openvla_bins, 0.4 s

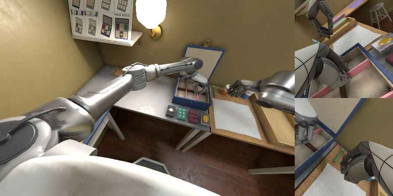R 515 -13 598, 0 62 78, 20 -77 61, 0, tips 21 63 125, 25 79 135, 7 62 135, -12 52 128. L 358 -39 699, 11 67 73, -94 -17 30, 0, tips 17 -42 134, 27 -58 136, 7 -57 135, -11 -46 60. Base. Camera 604, 0 -63 -78

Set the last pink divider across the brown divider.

128 128 128 128 128 128 0 128 128 128 128 128 128 128 128 128 128 128 128 128 130 130 128 128 128 0 128 128 128 128 128 128 128 128 128 128 128 128 128 128 128
